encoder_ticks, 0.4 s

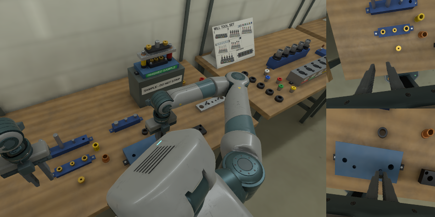R joints 86 49 -87 136 -92 92 -93, 431 -208 81, 0 0 -100, 0 -100 0, 10. L joints 112 56 -101 132 104 -88 75, 440 262 178, 0 0 -100, 0 -100 0, 33. Torso joints 694. Base. Camera -12 88 862, 57 -39 -72, -52 -85 5
3027,2605,1062,3592,1005,3098,986,10,3327,2688,901,3555,3236,1051,2900,33,694,0,0,2048

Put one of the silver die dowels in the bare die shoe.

3013,2602,1054,3590,985,3092,986,0,3327,2688,900,3555,3236,1051,2900,33,694,0,0,2048
